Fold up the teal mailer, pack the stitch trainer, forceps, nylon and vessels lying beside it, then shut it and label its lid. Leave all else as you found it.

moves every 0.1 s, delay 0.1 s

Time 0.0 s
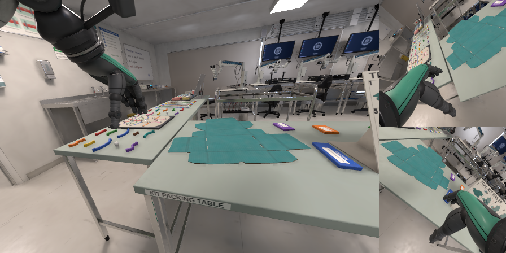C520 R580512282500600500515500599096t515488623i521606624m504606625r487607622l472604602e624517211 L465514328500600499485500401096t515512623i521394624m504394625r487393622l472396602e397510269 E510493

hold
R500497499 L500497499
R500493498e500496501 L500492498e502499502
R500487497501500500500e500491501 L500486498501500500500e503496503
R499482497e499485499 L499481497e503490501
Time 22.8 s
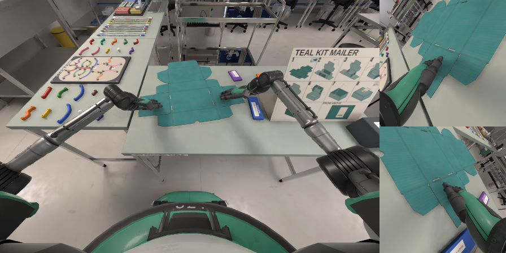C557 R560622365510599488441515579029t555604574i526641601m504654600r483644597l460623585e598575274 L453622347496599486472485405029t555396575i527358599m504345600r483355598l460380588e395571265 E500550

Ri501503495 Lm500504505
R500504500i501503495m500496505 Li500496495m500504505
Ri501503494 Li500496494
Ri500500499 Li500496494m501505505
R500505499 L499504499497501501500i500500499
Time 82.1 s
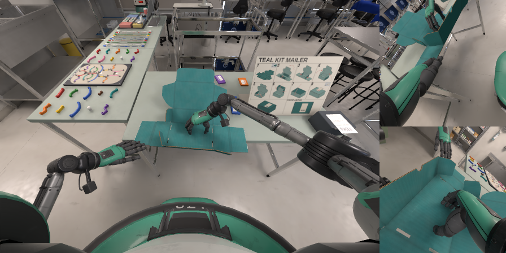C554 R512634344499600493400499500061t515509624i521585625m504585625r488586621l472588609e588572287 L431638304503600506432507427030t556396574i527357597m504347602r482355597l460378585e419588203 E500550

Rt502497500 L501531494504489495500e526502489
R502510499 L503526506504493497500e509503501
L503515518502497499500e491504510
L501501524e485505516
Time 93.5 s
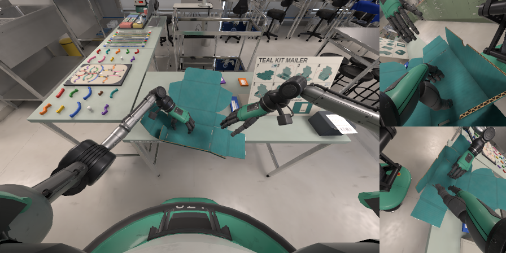C554 R559606328525596491409527532033t565596579i526638602m504650605r483638604l462618590e623548263 L492634348500600494403502525062t515492624i521414625m504416625r487414622l472412609e435582286 E500550

R501502502t495504498
R503510499500505501500m500501499 Lm498491502
R505518495501511502500t498501501m500502498r500502498l500500499
R507525492501515503500l500501498 Lm498490502
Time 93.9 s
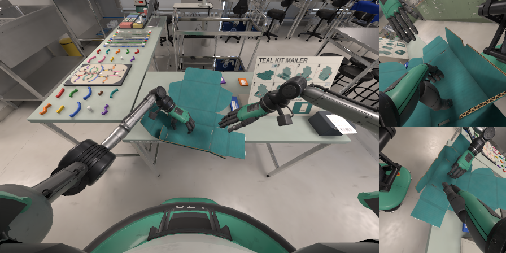C554 R560608328524597491410526534030t556604574i526644597m505654602r482644598l460623585e623548262 L492634348500600494403502525061t515491624i521414625m504415625r487414622l472412609e435582286 E500550

R507528491502516504500t501499500 Lt500501500
R507531490502517504500t501500500l500501498
R508532490502517503500t500500499
R507533492502514503500t499500500
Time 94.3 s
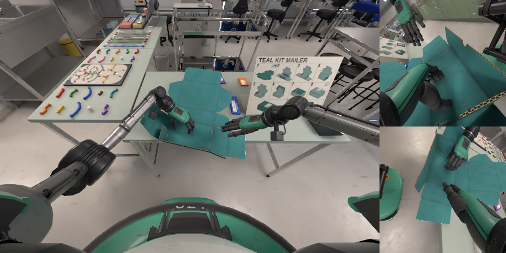C554 R562619323517598488419521554030t556604574i526644597m505654601r482645597l460622587e626547255 L492634348500600494403502525062t515491624i521414625m504415625r487414622l472412609e435582286 E500550

R505532494502511502500
R503529497501507501500 Lm498489503
R501525500
R501523501
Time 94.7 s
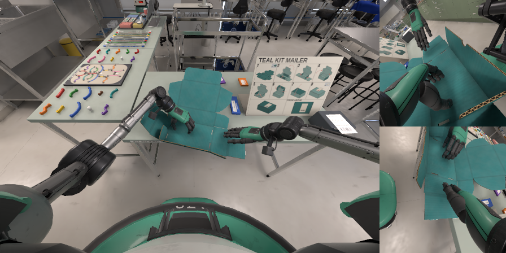C554 R564632320512599488429517568030t555604574i526644597m505654601r482645597l461621588e627548251 L492634348500600494403502525062t515491624i521414625m504415625r487414622l472412609e435582286 E500550

R500521501
R501513501m499500500 Lt500502500m498488502
R501508501m499498502
hold
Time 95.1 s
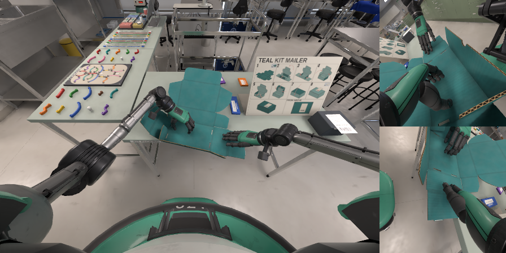C554 R564638320511599490429515568032t555604574i526644597m504657598r482645597l461621588e626550252 L492634348500600494403502525062t515491624i521414625m504415625r487414622l472412609e434582287 E500550

hold
R503505508496497498500m500497503 L499511499498497503500m498487502
R505505514496494497500m500496504 L498511498498494503500
R506505519496492497500 L498511497499492502500
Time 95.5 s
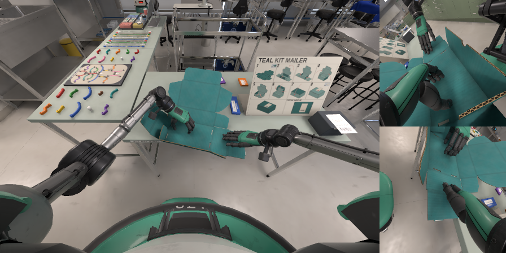C554 R564638321510599491427513568031t555604574i526644597m506655600r482645597l461621588e626551252 L492634348500600494403502524062t514492624i521414625m504415625r487414622l472412609e434582287 E500550

R505506520496492497500m496498501e492509517 L498511497499491502500t501501500m499488502
R505507520496493497500m495497502 L498511497498491503500
R505506519496493496500m495498500 L498511497498491503500t503500500
R506506519496493496500m493498501 L498511497498491502500m500491502
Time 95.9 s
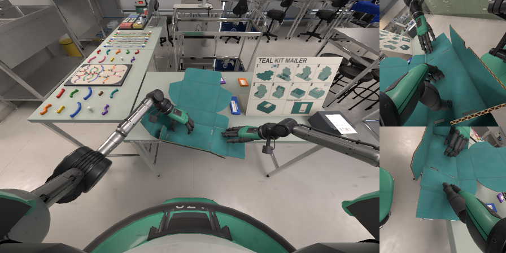C554 R566639328510599493420512559030t555604574i526644597m511654601r482645597l461621588e624553256 L491634347501600494401502512065t513493624i521414625m503412625r487414622l472412609e431585283 E500550

R504506519496494496500m491500498 L498511497498493502500t501496500i500502500m501498501
R503504513m489498500 L499511498498496503500t501491500i500504500m501503500
R502503506497499497500m491497502 Lt502487500i500506500m500505500
Rm491496503 Lm500506500
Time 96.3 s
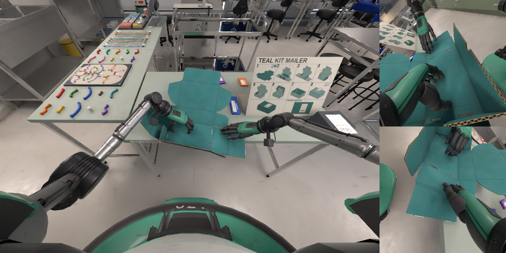C554 R567639334512599493415514551032t555604574i527644597m507657596r484645597l461621587e621556260 L491634346502600495400502503065t513493624i521416625m504410625r487414622l472412609e429586279 E500550

Rm494496505r497499501 Lt502490500i500501500
Rm495496506 Lt502496500i500498500
R501504503i500499501m498495506r496499501 L498511498498499501500t502498500i500497500 B500501499
R502504504m498495506 L498511497t501499500 B500503496
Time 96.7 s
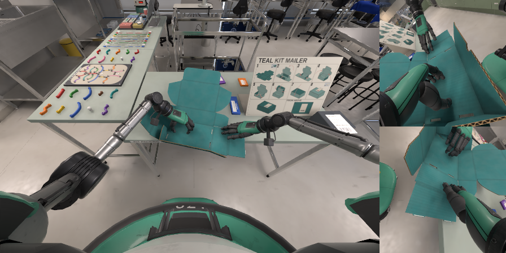C554 R567639334512599493415514550031t555604574i527644596m501656596r484645597l461621587e621556260 L491634346501600495400501503059t514489624i521420625m504411624r487414622l472412609e430586280 E500550

R502504505497500497500m499495507r496499501 L497510497498499501500t502500500i500497500m500504501 B501505494
R502504505497499497500m500495508r495499501 L497510496498498501500 B501507491
R502504506497499497500m500494508 L497510496498497501500m501503501 B501509489
R502504507497499497500m500494508r494499501 L497510496498497501500t502500501i500499500 B501511486
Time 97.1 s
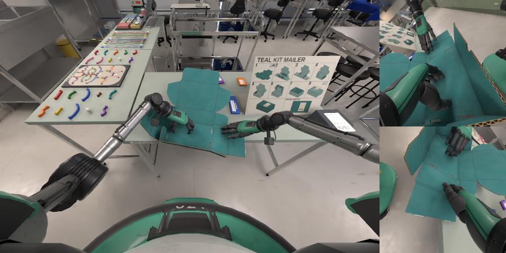C554 R567639335512599494413513548031t555604574i527644597m502657597r484645597l461622587e621556261 L491634345501600495400501501061t513491624i521416625m503412624r487414622l472412609e429587278 E500550

R502504507497498497500m501494507 L496510495498497501500i500499500 B502513484
R502504508497498497500m501494508 L496510495498496501500 B502514483
R502504509497497496500m502493509 L497511495498496501500 B502515482
R501505509497497496500m502492509r494499501 L497511495498496501500t502501500 B502516480
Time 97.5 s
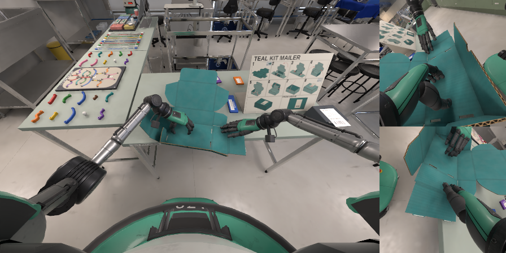C554 R568639338512599494411513545031t555604574i527643597m502656598r484645597l461622587e620557263 L491634344501600495400501496061t513490624i521416625m503412624r487414622l472412609e428588276 E500550

R501505509497497496500m502490511r494499501 L497511494498496501500 B502517479
R501505509497497497500 L496511494498495501500 B503517479
R501505508497497496500m502490511r494499501 L496511494498496501500 B503516479
R501506508497497496500m502490512r494499501 L497511495497496501500 B502516480
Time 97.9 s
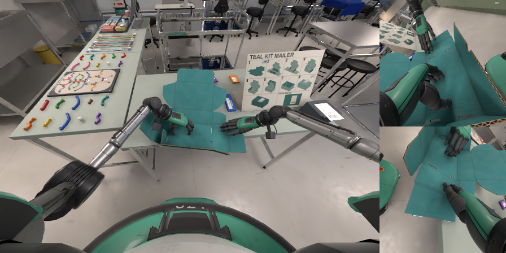C554 R568639341512599495409513539031t555604574i527643597m503655600r483645598l461622587e618559266 L491634343501600495401501490061t513490624i521416625m503412624r487414622l472412609e427589274 E500550

R502506508497497496500m502489512r493499500 L497511495497496501500 B502515481
R502506507497497496500r493500499 L497511494498496501500 B502515482
R501506507496497496500m503487513 L497511495498496501500 B502513483
R502507507497498496500m503489511r495500500 L498511496498497501500 B501512485
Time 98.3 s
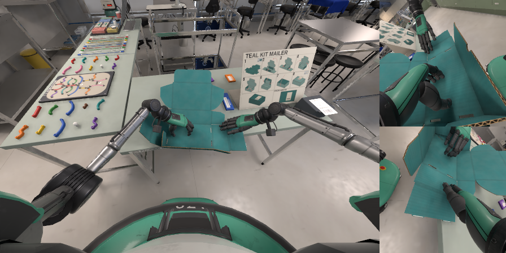C554 R568638344512599497407513535030t555604574i527643597m503655601r482644598l461622587e616560268 L491634342502600495401501484061t513490624i521416625m503412624r487414622l472412609e426590272 E500550

R502506505497498495500 L498511495498498501500 B501510487
R502507504497498495500m502490510 L498511496498498501500 B501509489
Rm502489511r496500499 L497511496 B501506492
R502506502m502488512r496501499 L497511497498499501500 B501504495
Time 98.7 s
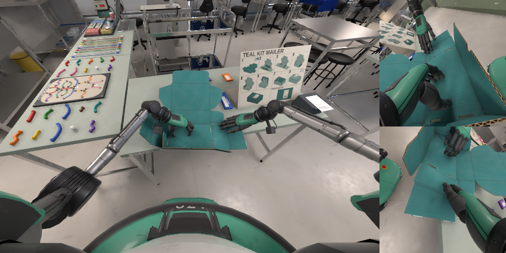C554 R568638346512599497406513531030t555604574i527643597m504655600r481645597l460622586e615561270 L492634341502600495402501481061t513490624i521416625m503412624r487414622l472412609e425591270 E500550

R502506501r496500499
Rr497499501
Rm501487512r497499500
Rm501487512r497499501
Rr498499502
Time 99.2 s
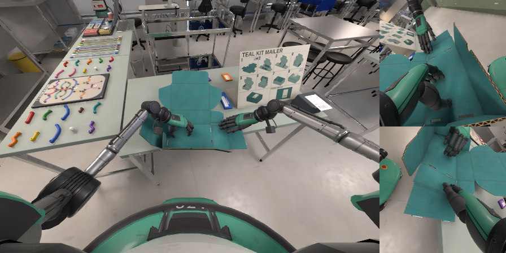C554 R568638346512599497406513531030t555604574i527643597m505654601r481646596l460622586e614561270 L491634341502600495402501481061t514490624i521416625m504412624r487414622l472412609e425591270 E500550

Rm501487513
hold
Rm501486513r499497502
Rm501487513r499497503
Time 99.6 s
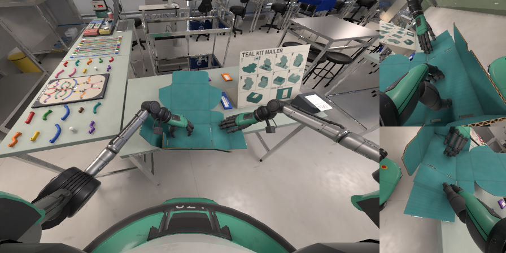C554 R568638346513599497406513531030t555604574i527643597m505654601r481645597l460622586e614561270 L491634341502600495402501481061t514490624i521416625m504412624r487414622l472412609e425591270 E500550

Rr499498502
Rm500487513r499499501
R502498500500500500500 L500501502500500500500
R507489495
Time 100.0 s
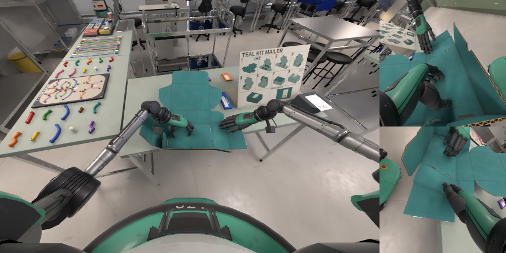C554 R567638347512599497406513531030t555604574i527643597m505654602r482645598l460623586e614561270 L491634341502600495402501481061t514490624i521416625m504412624r487414622l472412609e425591270 E500550

R512482493498498496500r500500499
R513477497497494490500m500493506r502501499 Lt500501500i500499500
R511475505496491486500m499508493
R510476510496490484500m499512488
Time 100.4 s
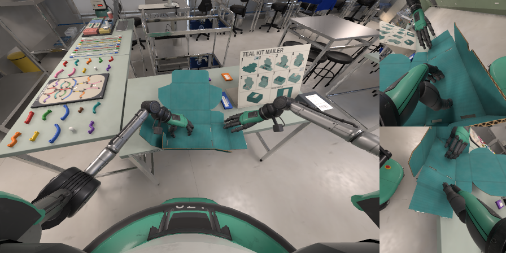C554 R571632344516599497405516528023t555604574i527643597m505640615r481644598l460623586e617557267 L491634340502600495402501481061t515491624i521415625m504414625r487414622l472412609e424591270 E500550

R509479515496489484500m499512488 Lm500501501
R508481521496488484500
R506486528497488486500
R503495538498489491500m500501499
